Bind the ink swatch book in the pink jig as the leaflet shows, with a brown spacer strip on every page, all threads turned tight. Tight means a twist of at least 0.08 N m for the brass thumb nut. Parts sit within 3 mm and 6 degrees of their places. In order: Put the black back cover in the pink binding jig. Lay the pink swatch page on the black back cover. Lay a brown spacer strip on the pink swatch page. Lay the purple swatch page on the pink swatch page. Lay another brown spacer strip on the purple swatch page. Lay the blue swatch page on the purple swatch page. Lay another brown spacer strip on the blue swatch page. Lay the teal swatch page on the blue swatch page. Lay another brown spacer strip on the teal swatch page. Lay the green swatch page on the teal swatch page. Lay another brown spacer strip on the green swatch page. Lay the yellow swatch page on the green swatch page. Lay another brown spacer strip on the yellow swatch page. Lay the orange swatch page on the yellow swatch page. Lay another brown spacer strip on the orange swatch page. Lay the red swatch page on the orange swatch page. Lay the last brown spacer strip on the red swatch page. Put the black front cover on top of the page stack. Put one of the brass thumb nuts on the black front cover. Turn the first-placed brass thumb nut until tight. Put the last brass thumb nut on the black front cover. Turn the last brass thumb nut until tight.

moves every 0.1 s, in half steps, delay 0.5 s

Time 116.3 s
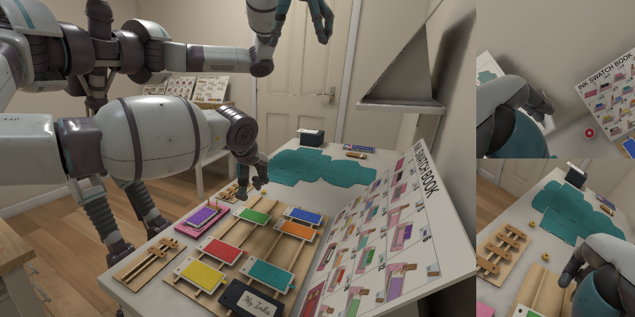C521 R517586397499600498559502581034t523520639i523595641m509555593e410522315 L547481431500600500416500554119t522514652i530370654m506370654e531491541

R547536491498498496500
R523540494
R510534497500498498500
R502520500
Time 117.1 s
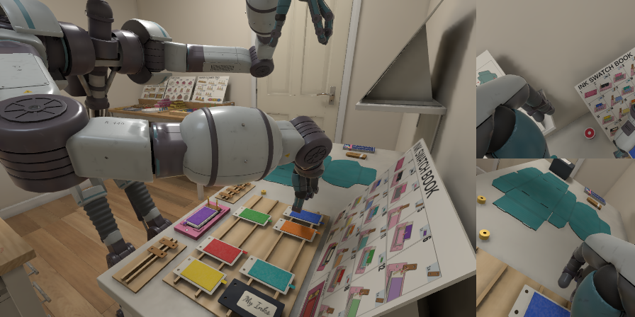C521 R550593392499600500554501584034t523520639i523595641m509555593e434526333 L547482431500600500416500554119t522514652i530370654m506370654e531491541

R492536501e494512501
R496522500
R498514500
R498512500500502500500
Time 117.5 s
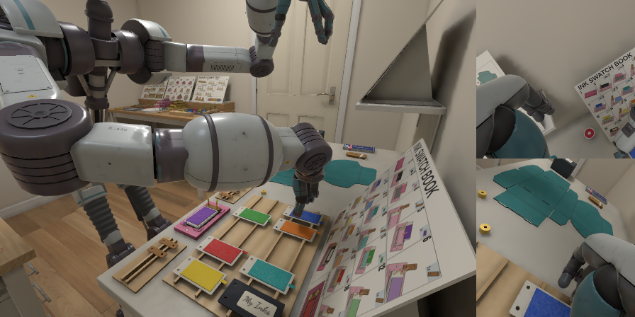C521 R551596392500600500554500584034t523520639i523595641m509555593e434528334 L546481431500600500416500554119t522514652i530370654m506370654e531491541

hold
hold
hold
hold
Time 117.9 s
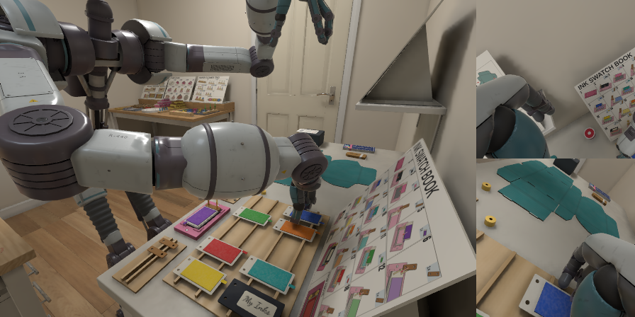C521 R549601392500600500554500584034t523521639i523595641m509555593e433530334 L547481431500600500416500554119t522514652i530370654m506370654e531491541

Rt501499498i500499498
Rt501503495i501496494
hold
Rt501503497i501496497
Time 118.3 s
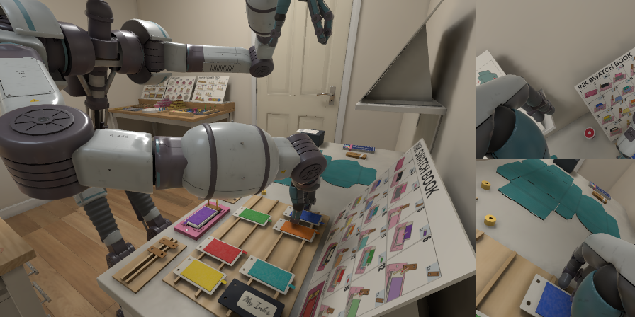C521 R549602392500600499554501584033t523522639i523595641m509555593e433530334 L546481431500600500416500554119t522514652i530370654m506370654e531491541

Rt501499502i500500501
Rt500500503i500498501m500500498
Rt500501502m500499496
Rt500502500i500497499
Rm500500496
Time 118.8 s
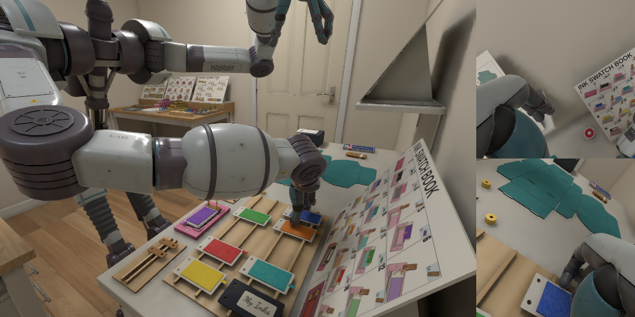C521 R549602392500600499554501584029t523524634i524592636m509555593e433530334 L546482431500600500416500554119t522514652i530370654m506370654e531491541

R500504498m500500496
R500502500m500500496
R500500500t500504497i500497498m500500497
R500498500
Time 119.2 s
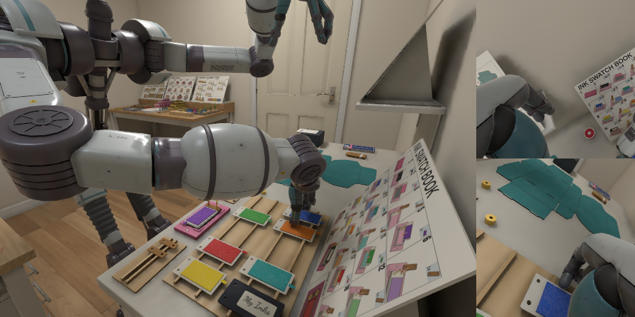C521 R549602392500600499555501584028t524524636i524591637m509554591e433530334 L546481431500600500416500554119t522514652i530370654m506370654e531491541

R500496500
R500496500t501504498i501496499
hold
R500498500
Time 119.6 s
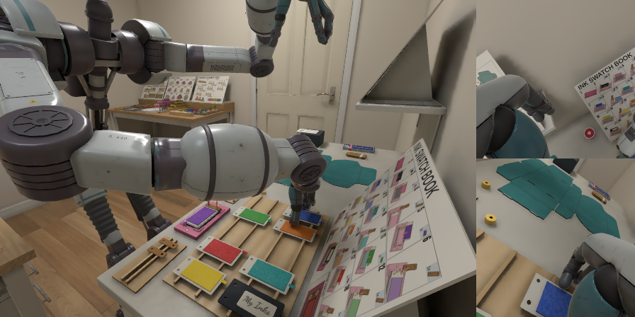C521 R549602392500600500555500584028t524524635i525591636m509554586e433530334 L546482431500600500416500554119t522514652i530370654m506370654e531491541

hold
hold
hold
R500494498
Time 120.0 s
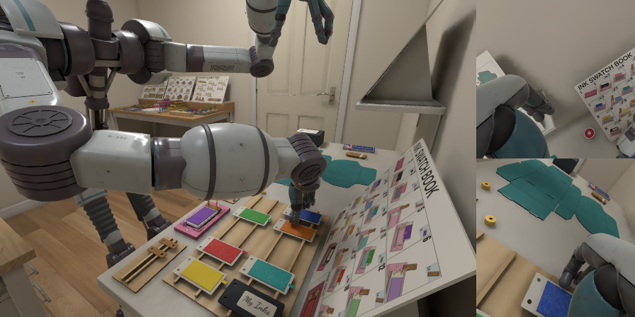C521 R549602392500600500554500584027t524526633i525591635m509554585e433530334 L546481431500600500416500554119t522514652i530370654m506370654e531491541

R500484498500502500500
R494464501500514500500
R482450500498528500500
R456444498498542500500
R428454499500552500500
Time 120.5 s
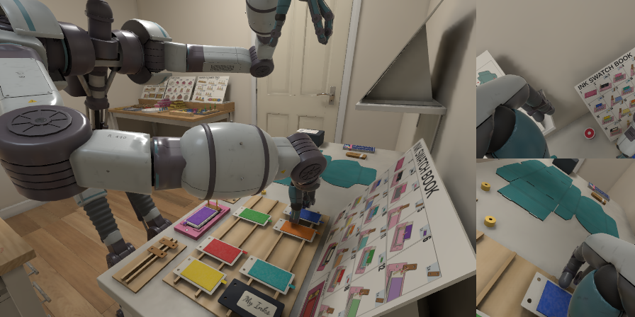C521 R549601392500600500555500584026t524526633i525591635m509554585e433530334 L546481431500600500416500554119t522514652i530370654m506370654e531491541

R405474499500556500500e408504441
R397488498500556500500e403528455
R395500498500558500500
R399500498498558500500
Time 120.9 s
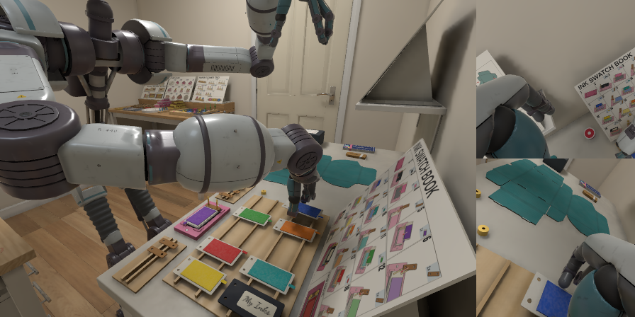C521 R548595392500600499563501578026t524526633i525591635m509554585e430527330 L547482431500600500416500554119t522514652i530370654m506370654e531491541

R398502500498558502500
R400500500498558502500
R397502498498558502500t499503499i500495499
R397502498496558502500e452534501
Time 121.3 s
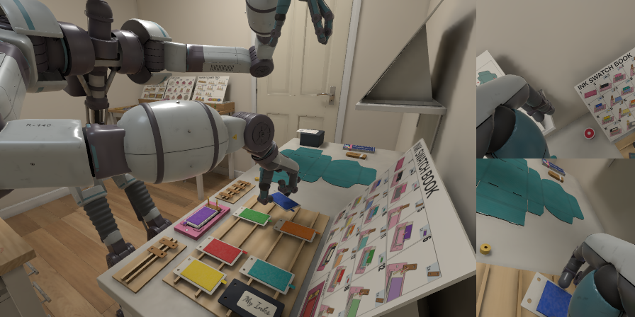C521 R530588391500600498588501548026t524526633i525591635m509554585e412526318 L546482431500600500416500554119t522514652i530370654m506370654e531491541

R403504497496554502500e464530504
R409504499496550502500e473530509
R421506498496546504500e481532512
R436506498496538504500e495516507
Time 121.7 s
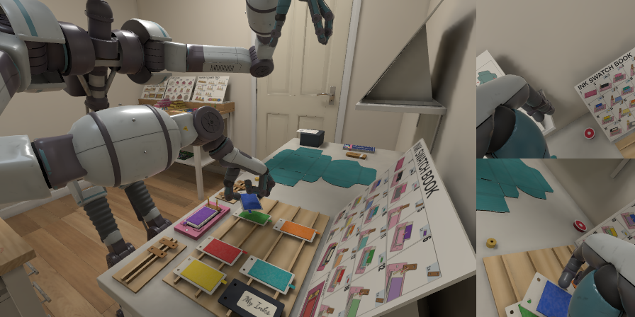C521 R509588391500600498600500507026t524526633i525591635m509554585e395533314 L547482431500600499416500554119t522514652i530370654m506370654e531491541

R452512499498528504500e503508506
R468514501498520504500e503510506
R484512500498512504500
R492508501
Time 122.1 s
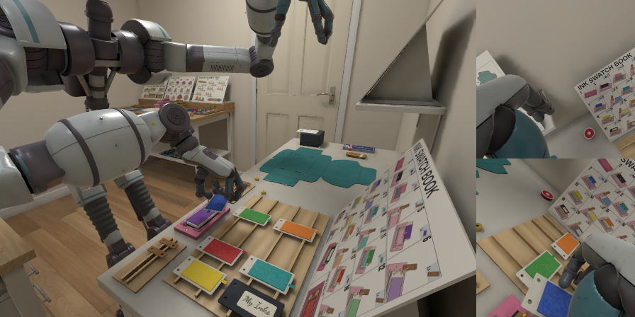C521 R488588391500600498595499468026t523526633i524591636m509554585e385540314 L546482431500600500416500554119t522514652i530370654m506370654e531491541

R498506500498502502500
hold
hold
R500500500
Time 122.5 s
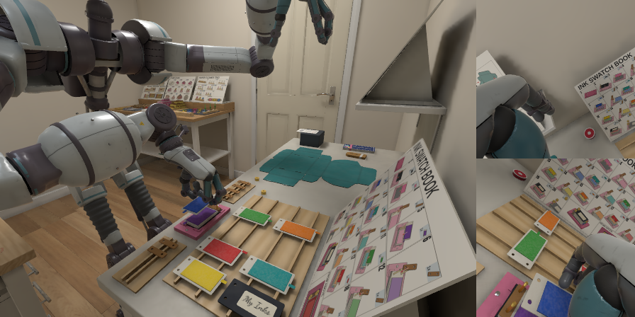C521 R477589390500600498585499448026t523526633i524591636m509554585e383543315 L546481431500600500416500554119t522514652i530370654m506370654e531491541

R500500502
R505502512500502498500
R510506519502502498500
R510508517502502498500
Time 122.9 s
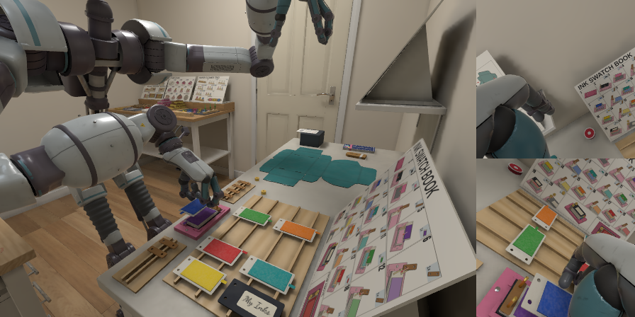C521 R476590390499600497584500445026t523526633i524591636m509554585e383544316 L546482431500600500416500554119t522514652i530370654m506370654e531491541

R507508509
R502510504
R500508500500500498500
R500510500
R500510500
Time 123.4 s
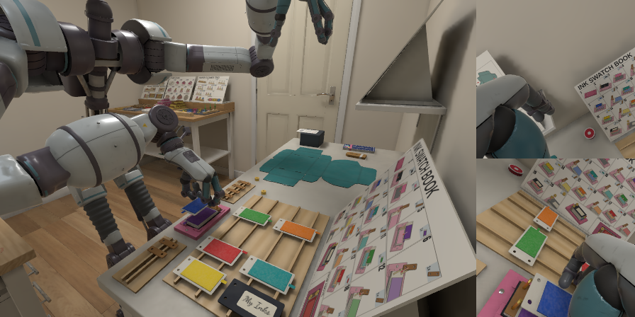C521 R477590392499600497583499445026t523526633i524591636m509554585e385546317 L546481431500600500416500554119t522514652i530370654m506370654e531491541

hold
R500502500
hold
hold
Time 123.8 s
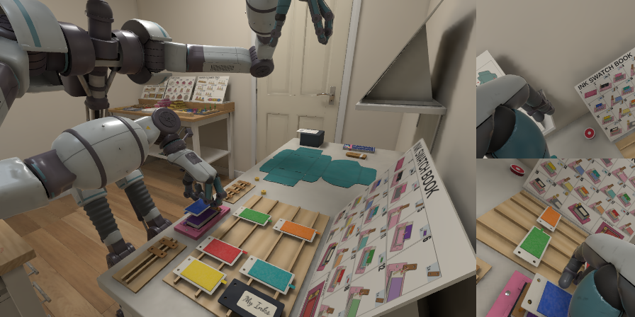C521 R478592394500600498583499444026t523526633i524591636m509554585e385547318 L546481431500600500416500554119t522514652i530370654m506370654e531491541

R500502500
R500506500502502500500
R500510500
R500512500
R500512500e498498498
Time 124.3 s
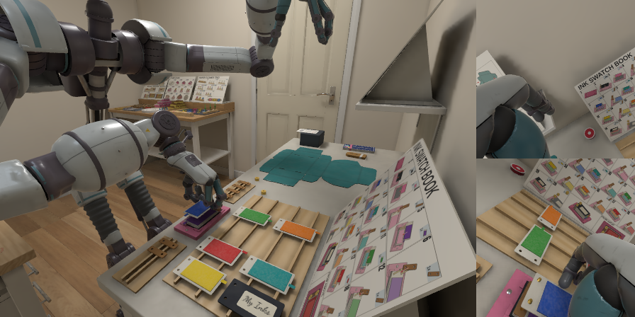C521 R478594394501600498583498444026t523526633i524591636m509554585e385548319 L546481431500600500416500554119t522514652i530370654m506370654e531491541

R500510500
R500510500
R498512500
R500512500
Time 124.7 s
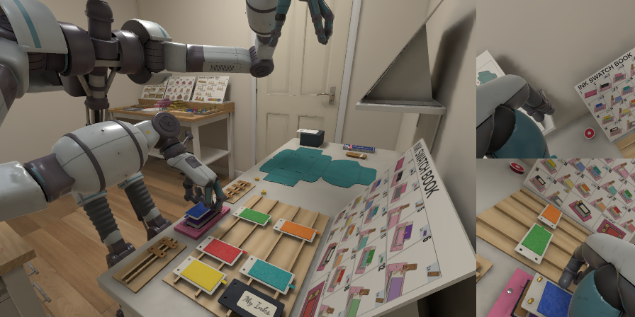C521 R478595394501600498582499443026t523526633i524591636m509554585e384548319 L546481431500600500416500554119t522514652i530370654m506370654e531491541

R500512500
R500510500
hold
hold
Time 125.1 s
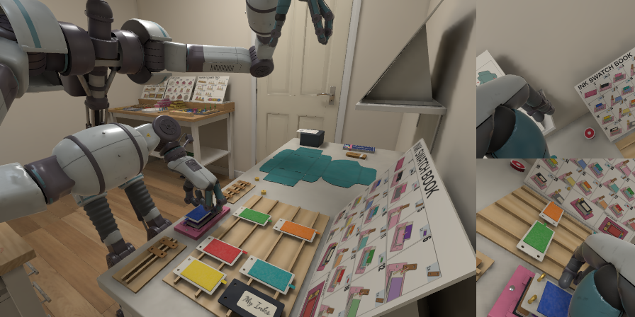C521 R478598394501600498582499443026t523526633i524591636m509554585e384548319 L546482431500600500416500554119t522514652i530370654m506370654e531491541

hold
Rt500501500i500497499
Rt501500500i500499500
Rt500499500i500501500
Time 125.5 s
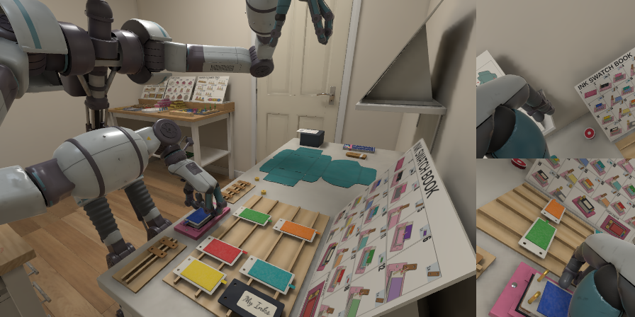C521 R478600394501600498582499443026t523526633i524591636m509554585e383549319 L546482431500600500416500554119t522514652i530370654m506370654e531491541

hold
Rt500498500i500502501
hold
Rt499496505i499503505m500500501
Ri499503504m500500504
Rm500500506
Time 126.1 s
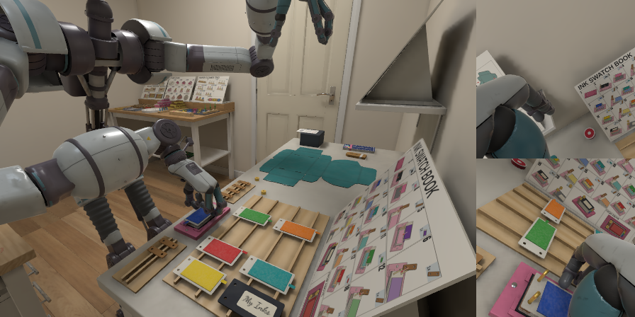C521 R478600394501600498583499444027t523526633i524592636m509554585e383549319 L546481431500600500416500554119t522514652i530370654m506370654e531491541

Rm500500506
R500498500
R500494500t501500500i500499500m500500502
R500484500
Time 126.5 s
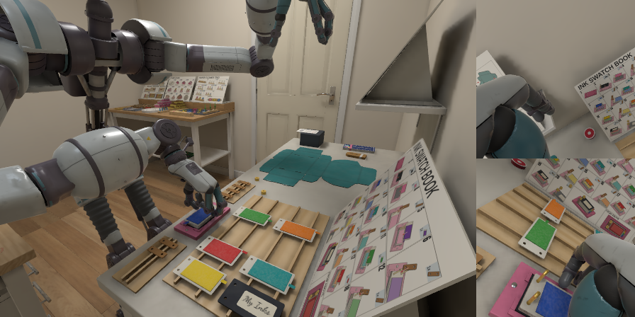C521 R478600394501600498583499444031t523523635i524594638m509554585e383549319 L546481431500600500416500554119t522514652i530370654m506370654e531491541

R500476500m500500501
R498466496500488500500e498472482
R493454491500468500500e476446462
R484452476500452500500e444424445
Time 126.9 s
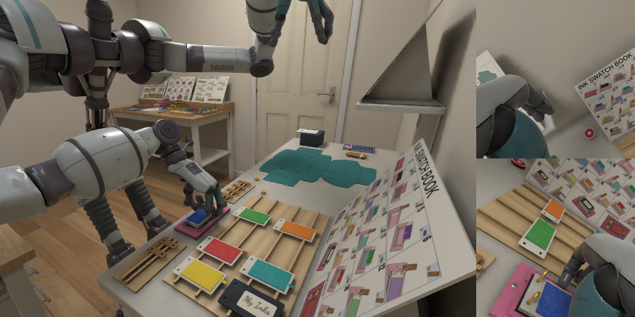C521 R478599394501600498583499444034t522521638i524596640m509554591e383549319 L546482431500600500416500554119t522514652i530370654m506370654e531491541

R474462458502444500500
R464476445502440502500
R462486439504440502500
R462494437504440500500
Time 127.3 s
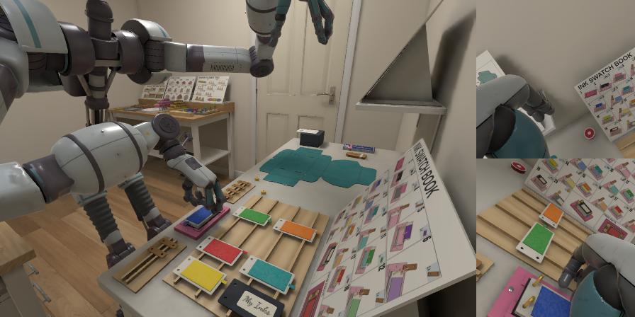C521 R478595394501600498584498446033t524521638i524595640m509554593e383547318 L547482431500600500416500554119t522514652i530370654m506370654e531491541

R462500437504440500500
R464500437504442500500e418416482
R466498441504446502500
R468500443502448502500
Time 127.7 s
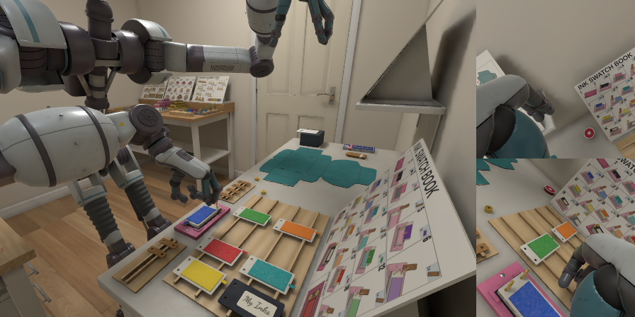C521 R473587386500600497598499482033t524521638i523595640m509554593e368530307 L546482431500600500416500554119t522514652i530370654m506370654e531491541

R469506447502448500500e465448495
R471510449502450500500
R475520452502452502500
R478536460502452502500
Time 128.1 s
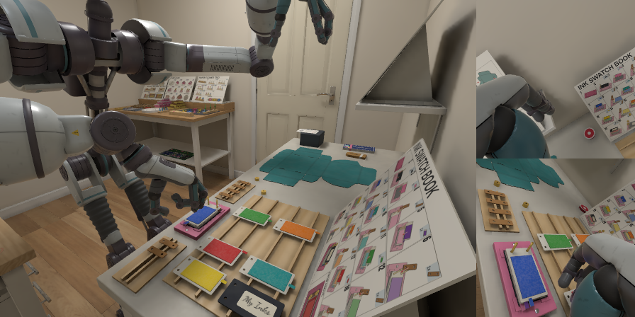C521 R465587374500600498597500525033t524521638i523595640m509554593e348513301 L546481431500600500416500554119t522514652i530370654m506370654e531491541

R487540475502458502500
R495534488502466502500
R500520496500480502500
hold
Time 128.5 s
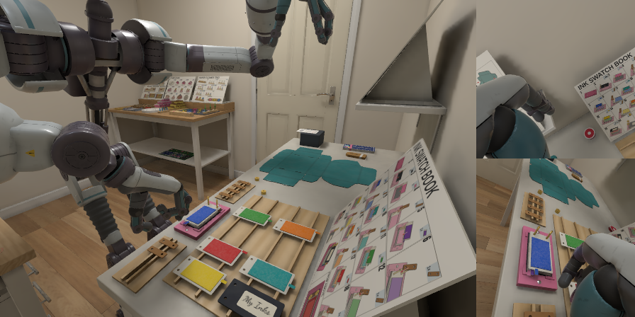C521 R458587363501600498581500559033t524521638i523595640m509554593e340502300 L546481431500600500416500554119t522514652i530370654m506370654e531491541

R498502500
hold
hold
hold
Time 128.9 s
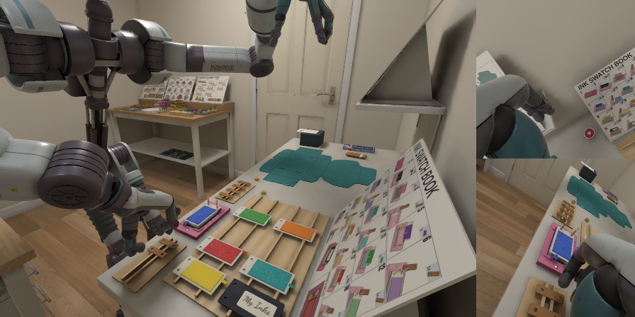C521 R455594357501600500560500580033t524521638i523595640m509554593e342504300 L546482431500600500416500554119t522514652i530370654m506370654e531491541

R502504502t501503495i501498495
R502508502t501505495i501496495
R502510502502500500500i501496496
R500510500t500503499i501496499
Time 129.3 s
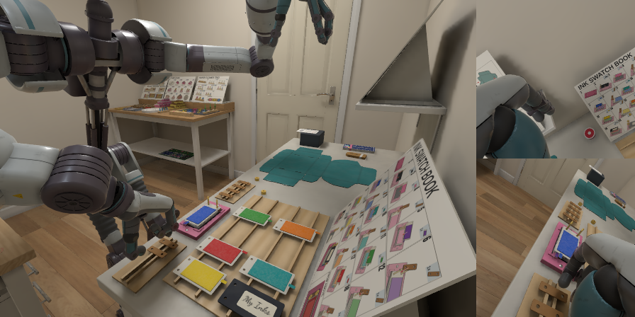C521 R455595357500600499557500582033t524521638i523595640m509554593e343505300 L546481431500600500416500554119t522514652i530370654m506370654e531491541

R500508500i501496500
R500508500t500502500i501495500
R502508500i500495500
R500508500t500505500i500495500
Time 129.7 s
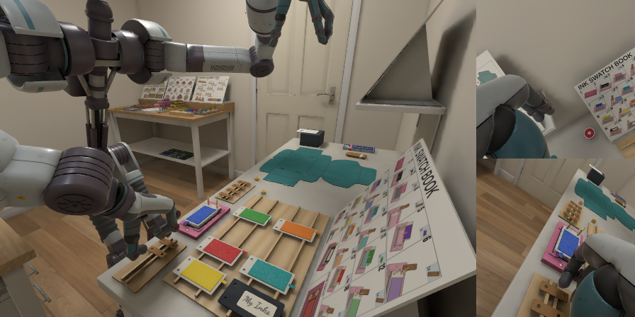C521 R455596357500600500557500582028t524525634i524592636m509554593e343505300 L547482431500600500416500554119t522514652i530370654m506370654e531491541

R500508500i500495500
R500508500t500504500i501495500
R500508500t500503500i501495500
R500508500t500503500i501495500
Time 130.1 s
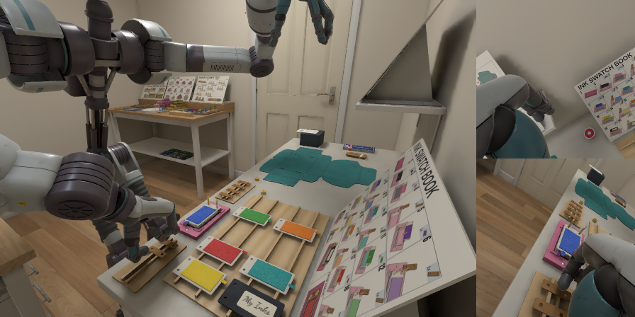C521 R455598358500600500557500582023t524527634i526587635m509554593e343506300 L546481431500600500416500554119t522514652i530370654m506370654e531491541

R500508500t500503500i501495500
R500508500t499504499i500495500
R500506500t499504499i500495500
R500506500t500504500i500495500
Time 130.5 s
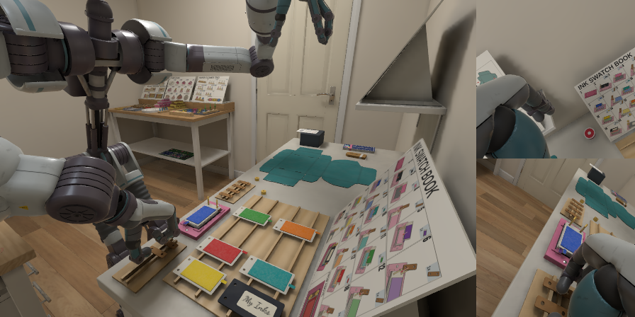C521 R455600357500600500557500582015t524532634i526580635m509554593e344507300 L546481431500600500416500554119t522514652i530370654m506370654e531491541

Rt500503500i500495500
Rt500504500i500495500
Rt500504500i500495500
R500500500t500502499i500499499
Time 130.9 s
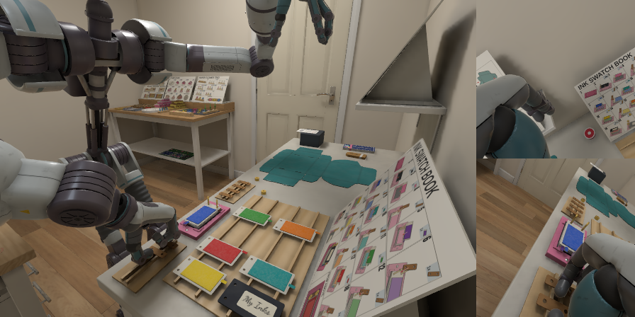C521 R455602357500600500557500582008t524536633i527574635m509554593e344508300 L546481431500600500416500554119t522514652i530370654m506370654e531491541

R500498500t501504497i501497497m500500497
R500496498t501506496i501495496m500499496
R500492498i501495497e502490498
R500484502t501507498i501494498m500500496
